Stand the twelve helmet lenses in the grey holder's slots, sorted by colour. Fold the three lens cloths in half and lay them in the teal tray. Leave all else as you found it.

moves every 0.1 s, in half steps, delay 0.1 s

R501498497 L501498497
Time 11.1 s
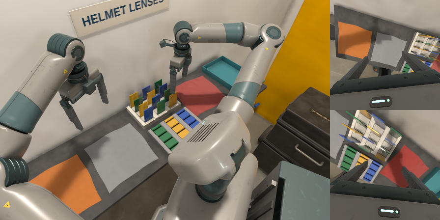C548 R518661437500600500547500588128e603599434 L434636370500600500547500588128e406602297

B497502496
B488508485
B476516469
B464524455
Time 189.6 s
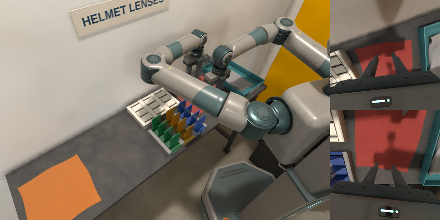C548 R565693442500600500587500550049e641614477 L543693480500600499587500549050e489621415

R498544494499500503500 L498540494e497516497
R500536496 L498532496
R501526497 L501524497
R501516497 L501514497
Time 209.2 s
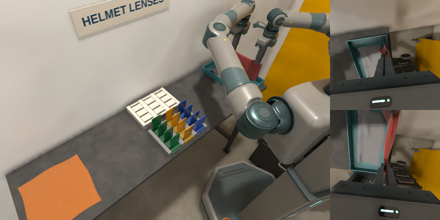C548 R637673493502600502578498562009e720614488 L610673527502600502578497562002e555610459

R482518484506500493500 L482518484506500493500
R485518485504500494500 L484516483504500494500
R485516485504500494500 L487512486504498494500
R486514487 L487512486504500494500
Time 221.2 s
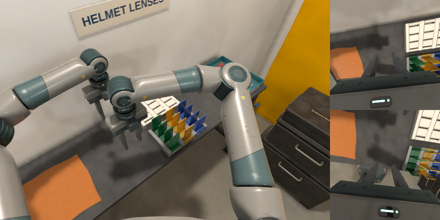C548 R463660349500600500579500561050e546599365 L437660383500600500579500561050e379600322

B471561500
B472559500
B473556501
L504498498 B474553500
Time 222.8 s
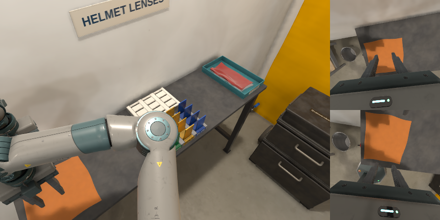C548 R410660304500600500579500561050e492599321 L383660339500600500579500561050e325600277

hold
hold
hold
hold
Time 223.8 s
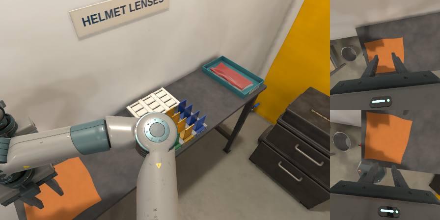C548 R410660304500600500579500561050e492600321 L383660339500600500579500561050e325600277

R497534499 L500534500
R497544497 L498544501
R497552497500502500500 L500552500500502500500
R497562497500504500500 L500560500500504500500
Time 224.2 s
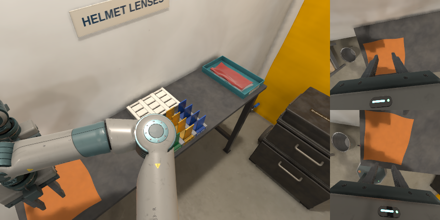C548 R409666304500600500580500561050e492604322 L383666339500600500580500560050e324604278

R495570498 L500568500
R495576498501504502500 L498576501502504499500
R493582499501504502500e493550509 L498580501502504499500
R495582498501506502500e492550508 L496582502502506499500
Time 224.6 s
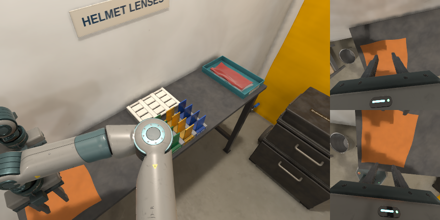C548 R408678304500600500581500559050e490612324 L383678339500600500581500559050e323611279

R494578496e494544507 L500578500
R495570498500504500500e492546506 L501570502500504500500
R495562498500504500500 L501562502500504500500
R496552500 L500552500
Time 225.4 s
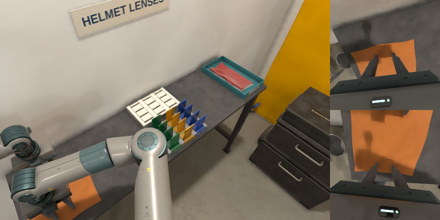C548 R406699304500600500583500555050e488623325 L382699340500600500583500556050e323623280

hold
hold
hold
hold
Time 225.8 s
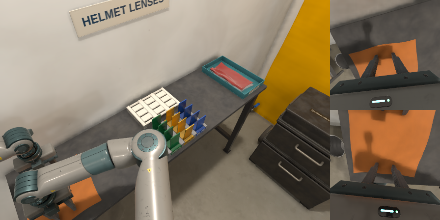C548 R406701304499600500583501555050e488624325 L382701340500600500584500555050e322623280

L500498500
L500500500
R499500498 L502502499
R499504498 L501506497
R499506498 L501506497
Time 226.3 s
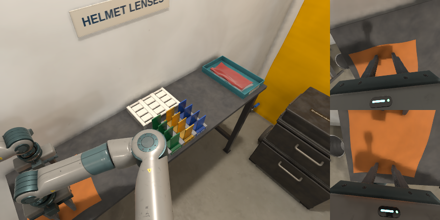C548 R406701304499600500583501555050e488624325 L382701340500600500584500555050e323624280

R502506499 L501508497
R502504499 L501506497
R502504499 L501508497
R502506499
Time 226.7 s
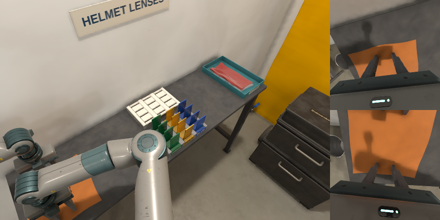C548 R406702304499600500583500555050e488625325 L382702340500600500584500555050e323624280

L499506498500500500500
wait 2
R502504499500500500490 L499506498500500500490
hold
L501506497500500500497
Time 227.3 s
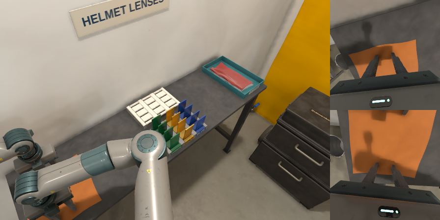C548 R406702304500600500583500555041e488625325 L382702340500600500584500555041e322624280

hold
R501504497498500501490 L501506497500500500490
hold
R499502498498500501497
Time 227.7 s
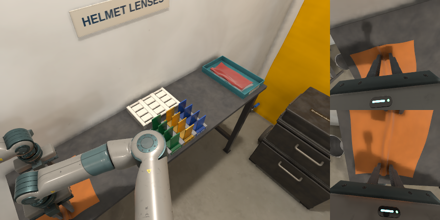C548 R406702304500600500583500555031e488625325 L382702340500600500584500555030e322624280

L501504497
R498504496501500502490 L501504497500500500490
hold
L501506497
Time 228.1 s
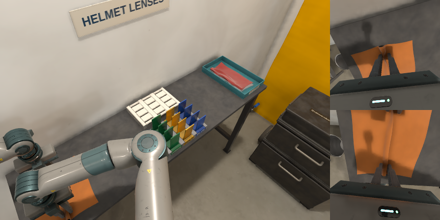C548 R406702304500600500583500555019e488625325 L382702340500600500584500555021e322624280

hold
R501502497498500501490 L501506497500500500490
hold
R499504498 L499504498500500500497
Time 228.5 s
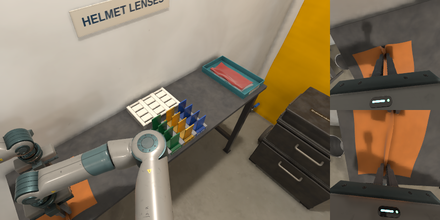C548 R406702304500600500583500555011e488625325 L382702340500600501584500555011e322624280

hold
R499504498500500500495 L499506498
R499504498500500500495
R501504497500500500495
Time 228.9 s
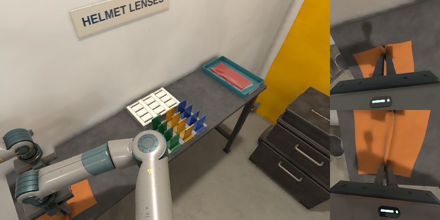C548 R406702304500600500583501555010e488625325 L382701340500600501584499555009e322624280

R501504497500500500495
hold
hold
hold
hold
hold
hold
hold
hold
hold
hold
L499504498
hold
L499506498
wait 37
R499498498 L499500498
R498492496 L499492498
R499484498 L499486498
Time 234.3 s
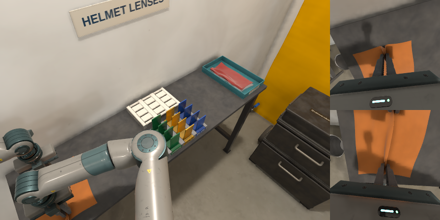C548 R406702304500600500583500555009e488625325 L382701340500600501584500555008e322624280

R501478497 L501478497
R503472497 L503472497500500500495
R503468497 L504466498
R501464497 L502464499
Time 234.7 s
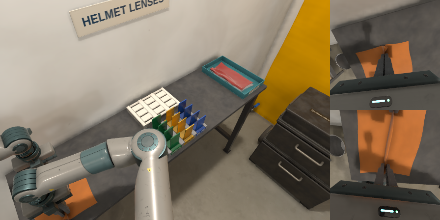C548 R406698304500600500583500555009e488623325 L382698340500600500584500555002e322622280

R500462500 L500462500
R499458498500502500500 L499460498498500501500
R501456497 L499456498
R501452497 L502452499
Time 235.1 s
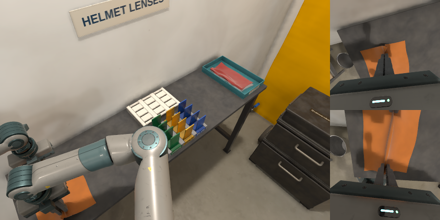C548 R406691304500600500584500555009e488619324 L382691340500600500584500555002e322618280

R501448497 L501448497
R501446497 L501444497
R501442497 L502442499
R500438500 L501438497
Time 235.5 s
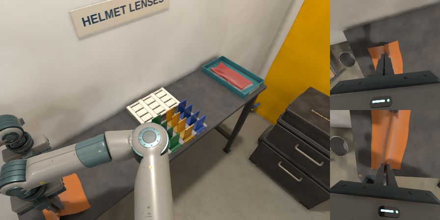C548 R406682304500600500584501555009e489613324 L382682340500600500584500555002e323614279

R502434499 L502436499
R502430499e501456491 L502430499
R504428498 L502428499
R504428500 L504426498498498501500
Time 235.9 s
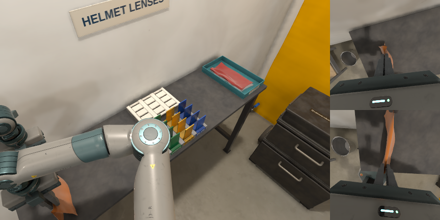C548 R406671304500600500584500555009e489606322 L382671340500600500584500555002e324608279

R505428502500498500500 L503428501
R508428503500496500500 L505430502500496500500
R509432505 L506432504500496500500e522460500
R510434504500496500500 L505434502e522462500
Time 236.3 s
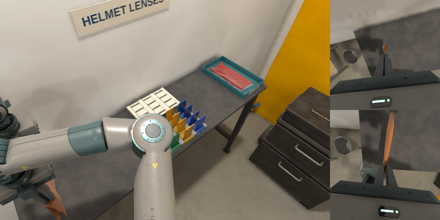C548 R407659305499600500583501556009e490600321 L383660341500600499583500556002e326602278

R510438504 L505436502500496500500
R511442506502496499500 L505442502
R509446505 L505446502500496500500
R509450505500496500500 L505450502
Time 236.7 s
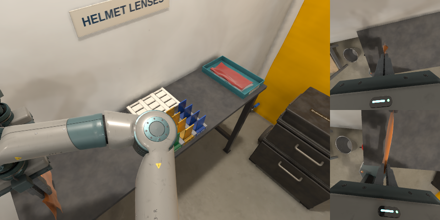C548 R409650306500600500582500557009e492595319 L384650342500600499582500558002e329596278

R508452503500496500500 L505450502501496502500
R508454503 L504454500
R508458503e503478492 L504458500
R508462503500498500500e503480492 L504462500500498500500
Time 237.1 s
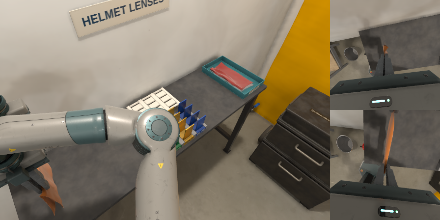C548 R410642307500600500581500559009e493591318 L384642342500600499580501559002e332592278

R507466501 L504466500
R505470502500498500500 L504470500500498500500
R505472502 L502472499
R504476500e501484493 L502474499500498500500
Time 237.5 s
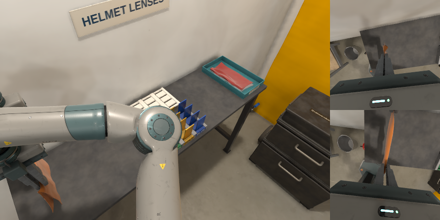C548 R411637308499600500580501560009e493588317 L385637343500600499580501560002e334590278

R504480498502498499500e502478490 L502478499
R502486499e503482492
R502492499 L501492497
hold
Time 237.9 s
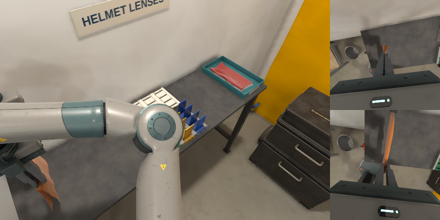C548 R411634308500600500580500560009e494585315 L385634343500600499580501560002e335588278

hold
hold
hold
hold
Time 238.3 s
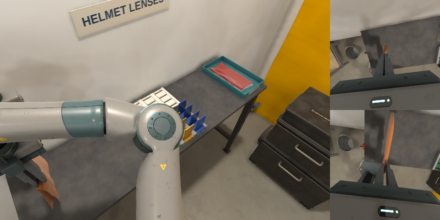C548 R411634308500600500580500560009e494585315 L385634343500600499580501560002e335588278

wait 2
L500500496
R498498496
hold
L499498498
R501498497
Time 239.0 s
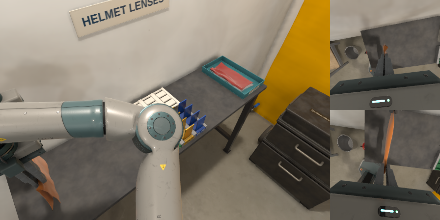C548 R411634308500600500580500560009e494585315 L385635343500600499580501560002e335588278

hold
L501498497
hold
B500499500
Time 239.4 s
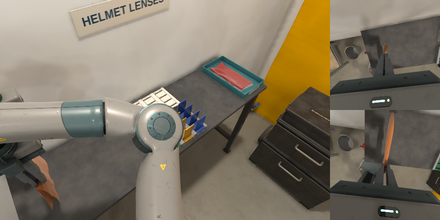C548 R411634308500600500580500560009e494585315 L385635343500600499580501560002e335588278

B502496500
B504491500
B507487500
R504500500498500501500 B509482500
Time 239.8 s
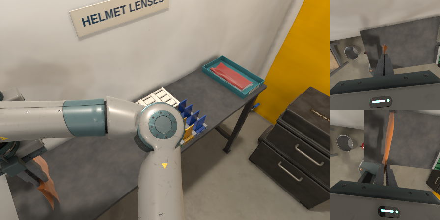C548 R413634310500600501580500560009e496585317 L387634345500600499580500560002e338589280

B511478500
B512473500
B515470500
B517466500
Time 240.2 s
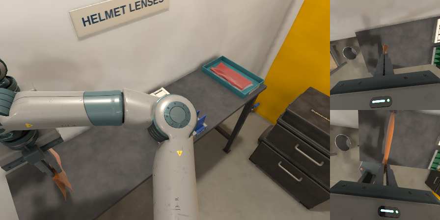C548 R422634317500600500580500560009e505585325 L396635352500600499580501560002e346589287

B519462500
B520457500
B522454500
B524451500
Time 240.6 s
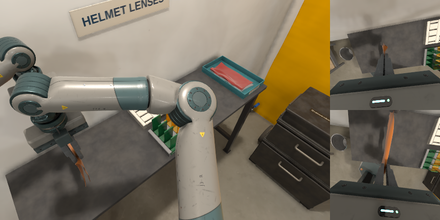C548 R437634329500600500580500560009e519585337 L410635364500600499580501560002e361589299

R504498498 B525448500
B527444500
B528441500
B529439500
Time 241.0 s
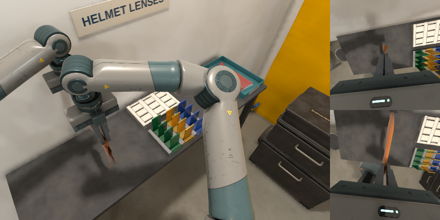C548 R456634345500600500580500561009e539585353 L429635380500600499580501560002e380588315

B530437500
B532435499
B533433500
B533431500
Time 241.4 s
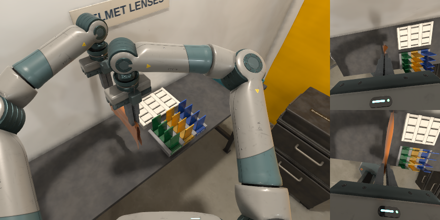C548 R478634364500600500580500560009e561585372 L452634399500600499580501560002e402588334

B534430500
B534429499
B535428500
B535428500
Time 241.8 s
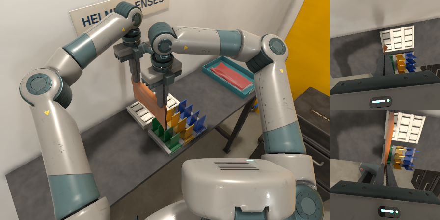C548 R503634385500600500580500560009e586585392 L477635420500600499580501560002e427588355

B535428500
B534428500
B535428500
B534429500
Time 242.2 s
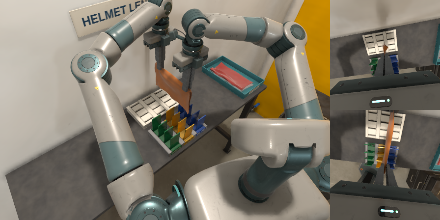C548 R528634406500600500580500560009e611585413 L502635441500600499580501560002e452588376

B534430500
B533431500
B533432500
B532434500
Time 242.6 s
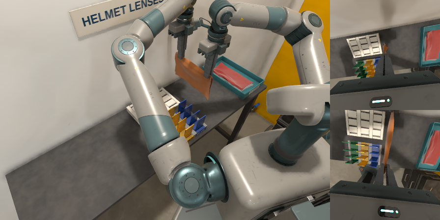C548 R553634426500600500580500560009e635585433 L526635461500600499580501560002e476588396

B531437500
B529439499
B528441499
B527444500
